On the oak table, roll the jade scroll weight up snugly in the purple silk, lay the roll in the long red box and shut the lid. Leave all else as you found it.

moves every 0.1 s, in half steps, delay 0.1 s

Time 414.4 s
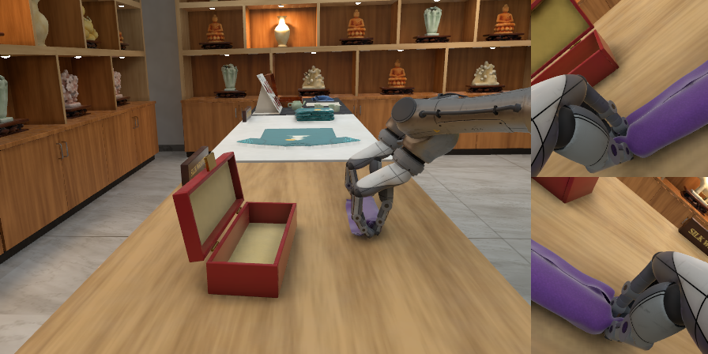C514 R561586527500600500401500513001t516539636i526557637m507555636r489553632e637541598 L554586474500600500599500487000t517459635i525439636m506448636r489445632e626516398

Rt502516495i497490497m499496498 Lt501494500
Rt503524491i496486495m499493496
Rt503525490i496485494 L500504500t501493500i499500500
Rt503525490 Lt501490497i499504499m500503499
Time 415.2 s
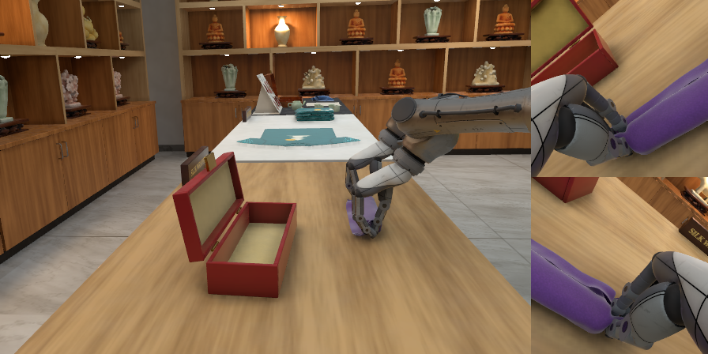C514 R561586527500600500401500513000t517541635i524556636m507555636r489551632e637541598 L554586473500600500599500487000t518454635i525438635m506450635r489449632e626516398

Rt503524491 Lt502478491
Rt503525491 Lt502478491
Rt503525491 Lt502478491
Rt503525491 Lt502478491
Rt503524490 Lt502478491
Rt503524490 Lt502478491
Rt503524490 Lt502478491
Rt503524491 Lt502478491
Rt503524491 Lt502478491
Rt503524491 Lt502478491
R503502500t503524491 L503502500t502478491
R503500500t503524491 L503500500t502478491
Rt503524491 Lt502479491
R501496501t503524491e497494497 L501496499t502479491
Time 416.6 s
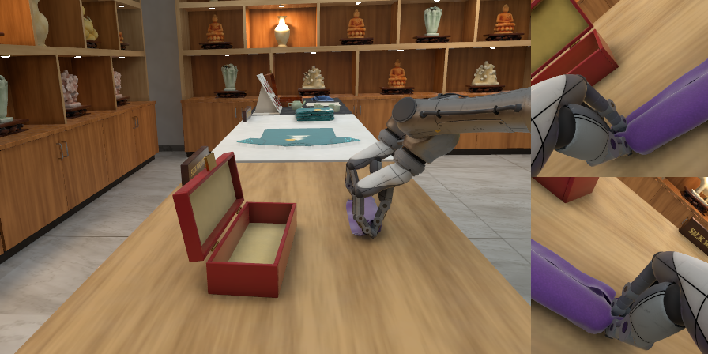C514 R561586527500600500401500513000t517541635i524556636m507555636r489551632e637541598 L555586473500600500599500487000t518454635i525438635m506450635r489449632e626516398

R503480500t503524491e497484500 L501480499t502479491
R503460500t503524491e494478497 L501460501t502479492
R503444500t503524491e493472496 L503444500t502479492m500504498
R503438500t503524491e493466496 L504438499t502480492
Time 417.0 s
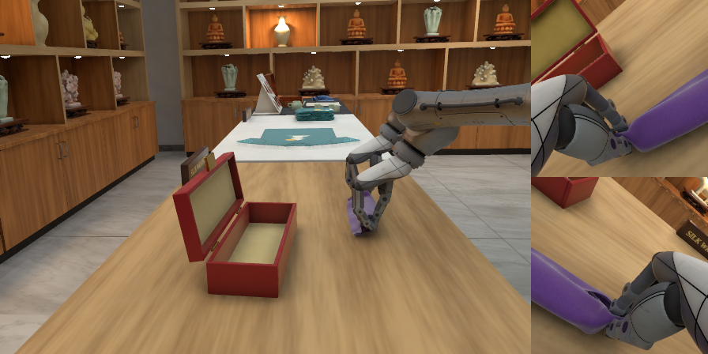C514 R561581527500600500401500513000t517541635i524556636m507555636r489551632e637538598 L554581473500600500599500487000t518452634i525437636m506451634r489449632e626514397

R500436494t503524491 L502436493t502480492
R498436486t503524491 L499436484t502480491
R495438472t503524491 L495440472t502480491
R493444463500498500500t503524491 L494444464t502480491
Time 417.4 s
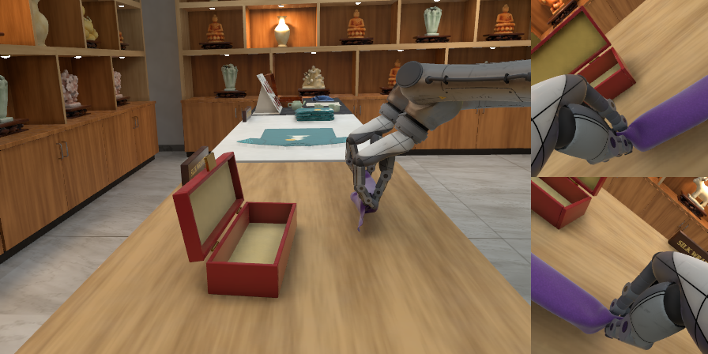C514 R561568525500600500401500513000t517541635i524556636m507555636r489551632e636531597 L554568471500600500599500487000t518452634i525437636m506451635r489449632e628508396

R491454464t503524491 L495456463500498500500t502480492
R494468473500498500500t503524491 L496468473t502480492
R499482487t503524491 L499480487t502480492
Rt503524491 Lt502480492
